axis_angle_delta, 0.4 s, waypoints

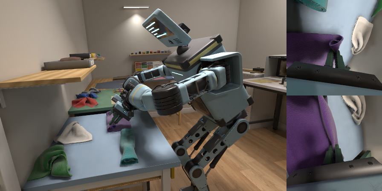R 591 -74 788, 66 21 -72, 73 0 68, 8. L 590 75 788, 68 -11 -73, 73 0 68, 8. Base. Camera 566 949 1162, -17 -95 -25, -98 19 -5

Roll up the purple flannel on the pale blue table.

right position: -0.2 0.0 -0.1; rotation: -0.29 -0.96 -0.02 0.2; gripper: 0.7
left position: -0.3 0.0 -0.1; rotation: 0.36 -0.93 0.01 0.1; gripper: 0.5
base: 0.0 0.0 0.0
